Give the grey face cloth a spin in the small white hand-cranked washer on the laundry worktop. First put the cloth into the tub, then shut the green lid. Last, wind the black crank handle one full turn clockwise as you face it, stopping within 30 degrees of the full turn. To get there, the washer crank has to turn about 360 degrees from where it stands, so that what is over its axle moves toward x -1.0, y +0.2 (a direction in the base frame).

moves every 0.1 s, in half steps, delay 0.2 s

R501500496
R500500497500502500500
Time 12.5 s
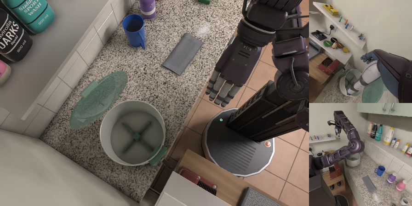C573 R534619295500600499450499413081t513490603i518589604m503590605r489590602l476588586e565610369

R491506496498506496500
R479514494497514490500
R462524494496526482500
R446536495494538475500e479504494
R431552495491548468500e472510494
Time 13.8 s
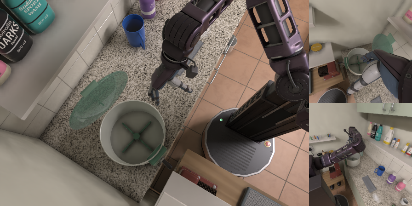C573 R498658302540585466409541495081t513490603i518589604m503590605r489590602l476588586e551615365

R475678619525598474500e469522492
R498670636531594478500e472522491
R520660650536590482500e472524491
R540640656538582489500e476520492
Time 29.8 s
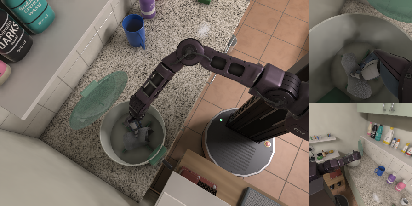C573 R463747290520573435432558545002t523523605i517540605m504535603r490538602l476540592e519671344

Rt493528490i500496498m500509502r498513503l497510502
Rt490497500i501522503m499532505r498527503l497530501
Rt489477499i500538500m500540502r498534500l500533499
Rt488472498i499530498m500533498r500527498l502527497
Rt495476498i499522496m501516497r502516497
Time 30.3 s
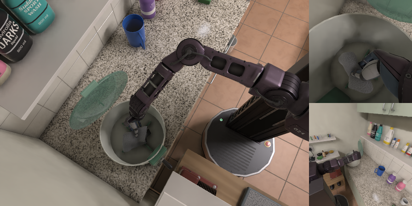C573 R463747290520573435432558545016t519525605i519554608m503554608r488556605l473558594e519671344

Rt499491499i499507499m500507499r502508498l502508497
Rt502499500i500502500
R502490497t501501500
R502460497t500501500i500499500
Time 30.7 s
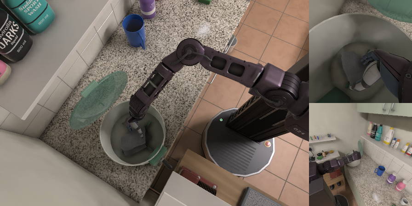C573 R463747290520573435432559545068t513499604i517580605m503578605r489579602l477578591e519671344

R501428496i500499500
R502406497500498503500
R504396498502498507500
R503390502506498512500
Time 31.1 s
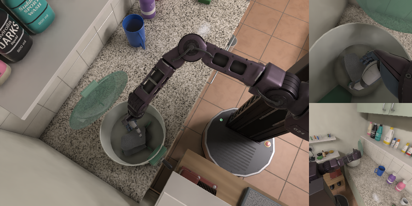C573 R463737289520573435432558545067t513500604i518579605m503579605r489579602l477577591e520666346

R502390507508496513500
R504394511509496514500
R502394514508496516500
R501396518508496516500
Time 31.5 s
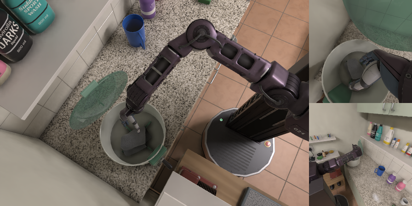C573 R463715290515577438427551546067t513500604i518579605m503579605r489579602l477577591e524654349

R503406520508496516500e530450510
R503422520508498513500
R502444514504498511500
R501472506
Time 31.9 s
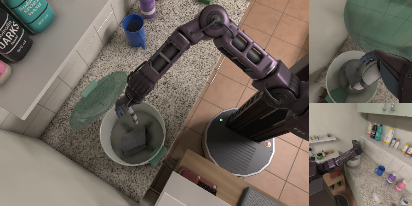C573 R463694295507582444420539547067t513500604i518579605m503579605r489579602l477577591e531642351

R500492500
hold
hold
hold
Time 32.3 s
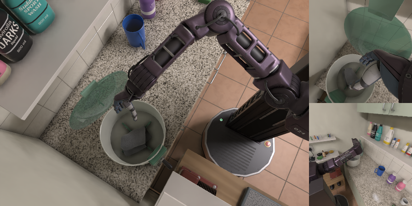C573 R462689296505583445419535546067t513500604i518579605m503579605r489579602l477577591e533638352

hold
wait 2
R503466510505498506500
R502432521510498513500
R501406536514496518500
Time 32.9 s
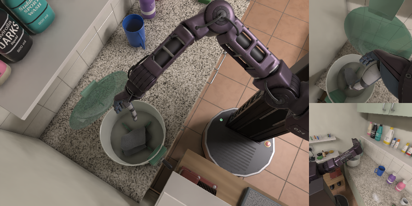C573 R462687297504584446418534547067t513500604i518579605m503579605r489579602l477577591e534638352

R499400542516494519500
R490404550518492523500
R482412554520492527500e530474507
R473438552523492530500
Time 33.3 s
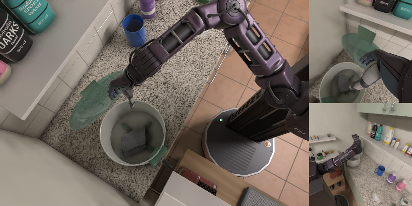C573 R462670305495588453414520546067t513500604i518579605m503579605r489579602l477577591e539632354

R466468545523492530500
R453510532518492526500
R446544519513494520500
R451554506507498510500
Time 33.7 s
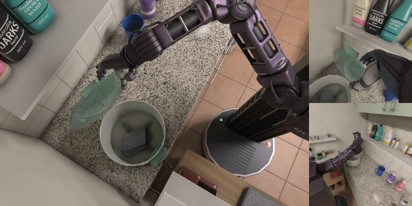C573 R455660316479592466409494542067t513500604i518579605m503579605r489579602l477577591e544628355

R466546495504498505500
R495528484503494500500
R522512474506488499500
R549502462508478499500
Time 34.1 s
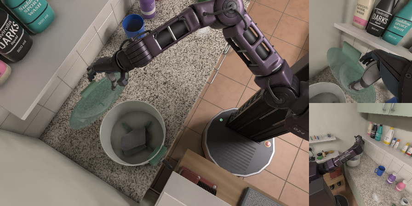C573 R446670317474592470408487538067t513500604i518579605m503579605r489579602l477577591e538634355

R563502453511472498500e524486511
R571510446514466495500e523486510
R576516442515464494500
R576524439514462495500i500497500
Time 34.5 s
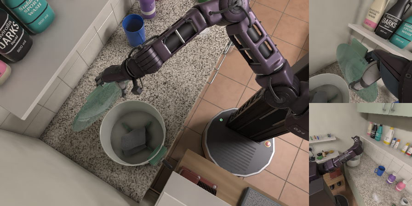C573 R457672308481594473403486519068t513500604i517581605m503579605r489579602l477577591e543631357

R573532443514464495500
R569540445514464495500
R564548448514464495500i501498501
R560556450515462494500i501498501
